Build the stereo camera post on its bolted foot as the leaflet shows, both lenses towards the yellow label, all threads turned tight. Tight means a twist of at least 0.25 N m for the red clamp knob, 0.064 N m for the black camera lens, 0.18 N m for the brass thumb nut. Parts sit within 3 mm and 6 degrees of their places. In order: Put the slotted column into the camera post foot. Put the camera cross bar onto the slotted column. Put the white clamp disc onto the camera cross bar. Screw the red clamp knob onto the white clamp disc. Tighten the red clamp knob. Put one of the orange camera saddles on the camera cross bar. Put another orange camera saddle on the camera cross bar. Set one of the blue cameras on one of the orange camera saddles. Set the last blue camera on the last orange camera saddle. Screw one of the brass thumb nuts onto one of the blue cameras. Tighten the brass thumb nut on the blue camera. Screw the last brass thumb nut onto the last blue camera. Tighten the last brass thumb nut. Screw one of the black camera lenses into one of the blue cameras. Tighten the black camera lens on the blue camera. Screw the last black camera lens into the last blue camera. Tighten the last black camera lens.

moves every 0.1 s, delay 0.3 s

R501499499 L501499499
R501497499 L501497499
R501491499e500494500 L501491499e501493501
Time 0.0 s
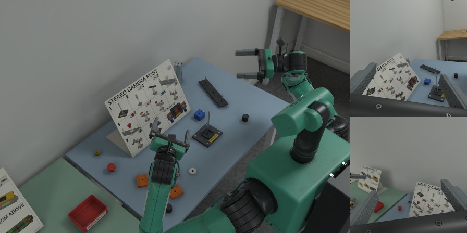C546 R557730538401508508507490599110e638795588 L497757486513506599591538486110e479843411

R501484499e501486499 L501484499e502485500
R502477499e500480500 L501477499e500479500
R502473499e498476500 L502473499e496474502
R501474499e499477500 L501474499e497475502
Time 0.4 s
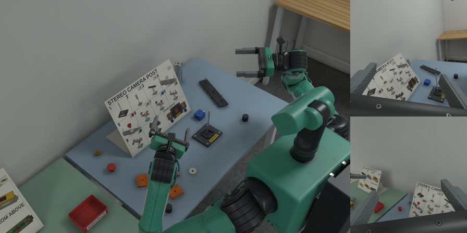C546 R557726538401508508507490599110e637791588 L497753486513506599592538486110e479839411

R500478499e500480500 L501478500e500479501
R501479499e500481500 L501478500e500480500
R502479499e501482500 L501479499e501480500
R502479499e501482500 L501480499e501481500
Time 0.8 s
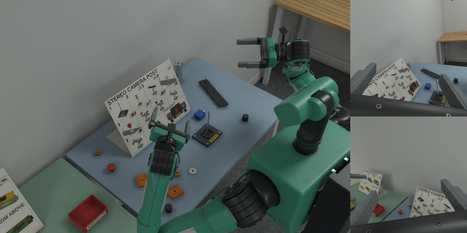C546 R557715538401508508507490599110e637780589 L497742486513507599592538486110e478828412

R501480499e501483500 L501481499e502482500
R501484499e502486499 L501483499e505485499
R501490499e503493499 L501489499e507492499
hold
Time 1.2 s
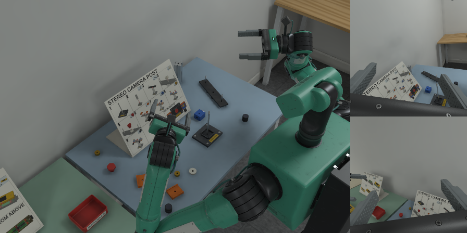C546 R557706538401508508507490599110e637771589 L497733486513507599592538486110e478819412

hold
hold
L501499499
hold
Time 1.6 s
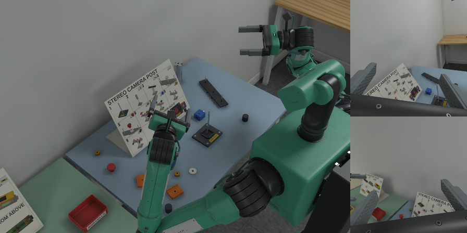C546 R557704538401508508507490599110e638769588 L497731486513506599592538486110e479817411

B501497501
B503488505
B506475510
B509463515
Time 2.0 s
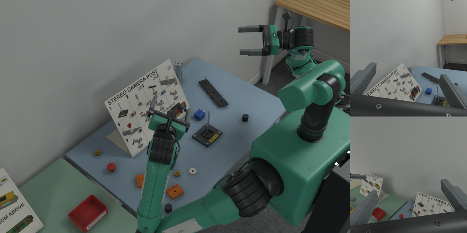C546 R557704538401508507507490599110e638769589 L497731486513506599592538486110e480817411

B512452519
B513446522
B514443523
B514443523
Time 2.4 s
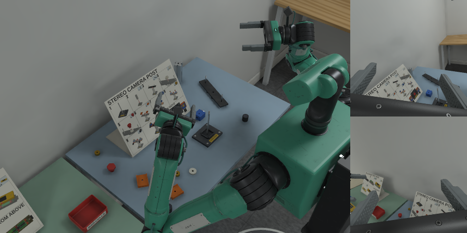C546 R561704548400508503502489599110e641769603 L505731494508506599592538490110e490817419

B513448522
B511456518
R500499497 B509467513
B505480508
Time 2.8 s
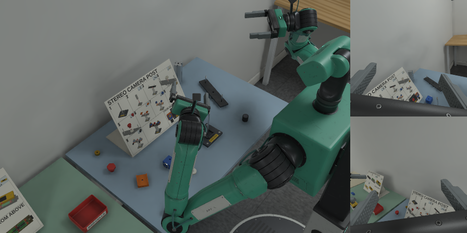C546 R569704566400508496495490599110e643769625 L515731508501507600593538496110e506817431

hold
hold
hold
hold
